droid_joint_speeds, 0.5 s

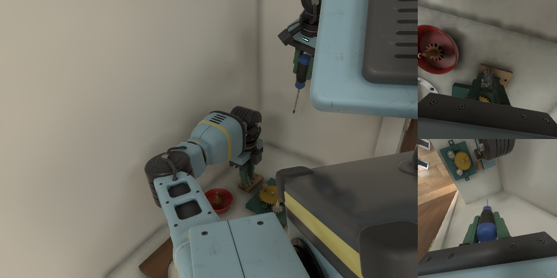R joints 141 9 -89 61 -84 95 -73, 618 -47 363, 28 -1 -96, 78 58 23, 29. L joints 105 18 -85 67 -101 87 -90, 607 115 41, 0 0 -100, 66 -75 0, 24. Torso joints 406. Base. Camera -118 282 695, 83 -7 -56, -15 -98 -9

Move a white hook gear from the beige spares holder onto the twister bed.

[0.00, 0.00, 0.00, 0.00, 0.00, 0.00, 0.00, 1.00, 0.00, 0.00, 0.00, 0.00, 0.00, 0.00, 0.00, 1.00, 0.000, 0.000, 0.000, 0.000]
